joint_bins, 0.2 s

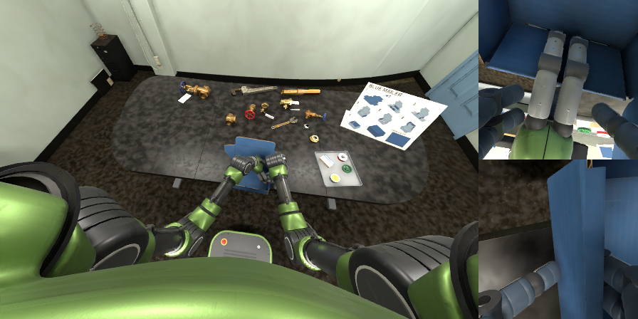R joints -16 4 89 -25 -101 -73, 475 -124 772, 2 24 -97, 7 97 24, 3, tips 0 -5 142, 12 15 145, -12 15 145. L joints -28 1 97 13 -48 -137, 481 -106 856, -7 -67 -74, 99 3 -11, 60, tips 0 39 146, 12 -38 147, -12 -38 146. Torso joints 655. Base. Camera 100 8 1644, 50 6 -87, 13 -99 0

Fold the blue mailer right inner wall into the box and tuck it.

128 128 128 128 128 128 0 128 128 128 128 128 128 128 128 128 128 128 128 128 128 128 122 128 128 128 128 128 128 128 128 128 128 128 128 128
